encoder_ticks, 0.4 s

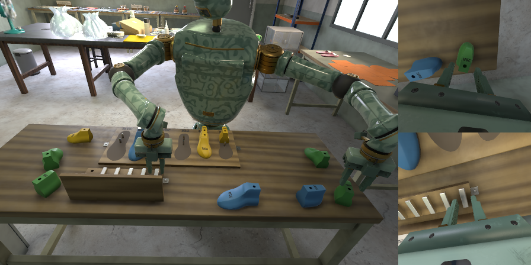R joints 96 15 -89 66 -129 104 4, 618 -90 60, 0 0 -100, -24 97 0, 30. L joints 86 69 -71 72 119 -109 28, 529 545 87, 0 0 -100, 14 99 0, 46. Torso joints 208. Base. Camera 1104 154 590, -80 -17 -57, -23 97 5
3144,2220,1036,2798,578,3231,2097,30,3027,2838,1237,2867,3398,810,2371,46,208,0,0,2048

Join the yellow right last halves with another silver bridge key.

3144,2220,1036,2799,578,3230,2098,30,3024,2834,1237,2864,3392,815,2370,46,208,0,0,2048
